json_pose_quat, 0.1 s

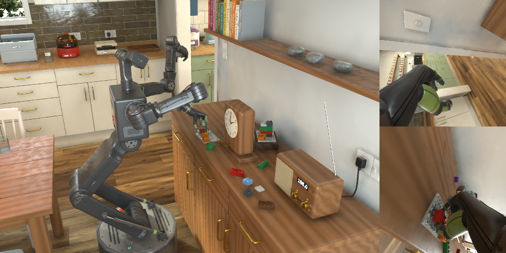R 426 -79 31, 1 -61 -79, 100 4 -2, 15, tips 16 25 124, 16 67 125, 7 45 63, -10 43 56, -22 41 51. L 481 541 304, -8 61 -79, -99 -12 1, 26, tips 15 -18 124, 15 -75 126, 7 -43 74, -10 -40 66, -22 -39 59. Base. Camera -191 -1800 888, 27 87 -41, 95 -31 -2
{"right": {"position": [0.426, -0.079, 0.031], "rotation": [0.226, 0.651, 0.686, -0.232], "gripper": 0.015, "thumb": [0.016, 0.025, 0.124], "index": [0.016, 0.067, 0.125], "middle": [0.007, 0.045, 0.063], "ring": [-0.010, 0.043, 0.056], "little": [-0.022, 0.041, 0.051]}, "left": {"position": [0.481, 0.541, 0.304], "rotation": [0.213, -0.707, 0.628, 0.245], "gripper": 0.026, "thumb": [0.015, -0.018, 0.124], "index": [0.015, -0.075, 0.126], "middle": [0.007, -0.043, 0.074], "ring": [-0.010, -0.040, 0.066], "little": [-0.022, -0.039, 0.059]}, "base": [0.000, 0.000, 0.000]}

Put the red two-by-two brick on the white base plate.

{"right": {"position": [0.427, -0.081, 0.029], "rotation": [0.227, 0.652, 0.686, -0.230], "gripper": 0.000, "thumb": [0.017, 0.039, 0.121], "index": [0.017, 0.053, 0.122], "ring": [-0.011, 0.043, 0.055], "little": [-0.021, 0.041, 0.051]}, "left": {"position": [0.481, 0.540, 0.304], "little": [-0.021, -0.039, 0.059]}}
